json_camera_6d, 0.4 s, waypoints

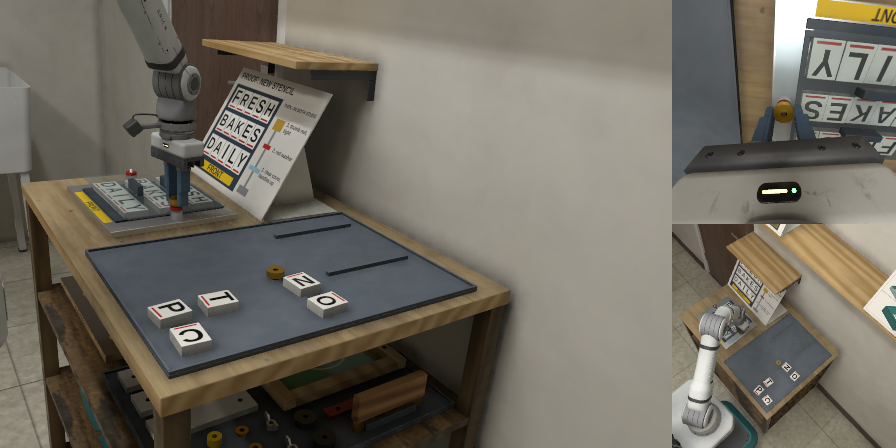R -311 -52 1149, -9 93 34, -73 -30 61, 27. Base. Camera 434, 9 -93 -35
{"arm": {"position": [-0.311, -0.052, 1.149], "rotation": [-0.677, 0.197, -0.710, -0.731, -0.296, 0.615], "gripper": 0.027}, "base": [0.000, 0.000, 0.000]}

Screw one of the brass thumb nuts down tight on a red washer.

{"arm": {"position": [-0.312, -0.052, 1.149], "rotation": [-0.838, 0.115, -0.533, -0.538, -0.336, 0.773], "gripper": 0.018}, "base": [0.000, 0.000, 0.000]}
